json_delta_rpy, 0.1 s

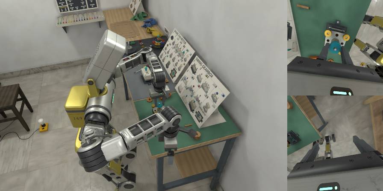R 379 -309 292, 0 0 -100, 0 -100 0, 110. L 365 102 159, 0 0 -100, -97 -23 0, 37. Base. Camera 309 -805 1055, -3 74 -67, 100 0 -5

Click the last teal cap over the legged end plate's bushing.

{"left": {"position": {"x": 0.1, "y": 0.0, "z": -5.6}, "grip": 0.24}}
